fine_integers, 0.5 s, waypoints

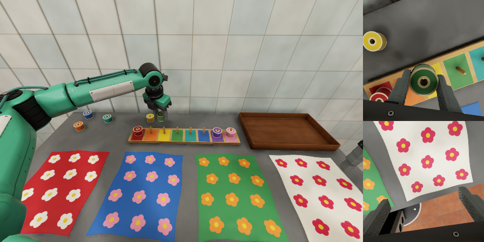R 426 -390 211, 0 0 -100, 0 -100 0, 110. L 663 218 104, 18 -5 -98, -36 -93 -2, 40. Base. Head 11 39. Camera 138 16 525, 76 15 -63, 20 -98 0
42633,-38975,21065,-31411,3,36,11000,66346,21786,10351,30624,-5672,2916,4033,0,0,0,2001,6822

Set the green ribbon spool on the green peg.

42621,-38945,21098,-31411,3,16,11000,64641,14094,9351,30188,-7069,2917,3634,19,-60,-3,1998,6829
